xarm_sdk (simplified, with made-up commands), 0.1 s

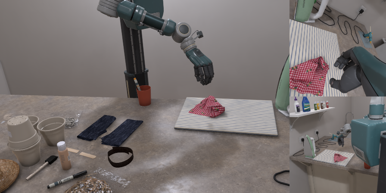R 639 -45 1077, -1 -1 -100, 98 20 -1, 32, tips 15 22 124, 21 68 125, 4 70 125, -12 70 122, -28 72 110. Camera 1572 -815 1558, -81 42 -41, 49 86 -10
arm.set_servo_cartesian([639.2, -45.3, 1076.8, -179.5, 0.5, 101.6])
arm.set_gripper_position(283)
arm.move_thumb(15.3, 22.3, 124.3)
arm.move_index(20.9, 68.3, 125.2)
arm.move_middle(4.0, 70.2, 125.2)
arm.move_ring(-12.1, 69.9, 121.8)
arm.move_little(-27.7, 72.2, 109.5)

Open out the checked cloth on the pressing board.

arm.set_servo_cartesian([643.0, -45.0, 1065.3, -179.5, 0.4, 95.1])
arm.set_gripper_position(317)
arm.move_thumb(15.3, 21.2, 124.3)
arm.move_index(20.9, 71.8, 125.2)
arm.move_middle(4.0, 72.2, 125.2)
arm.move_ring(-12.1, 72.7, 121.8)
arm.move_little(-27.7, 75.2, 109.5)
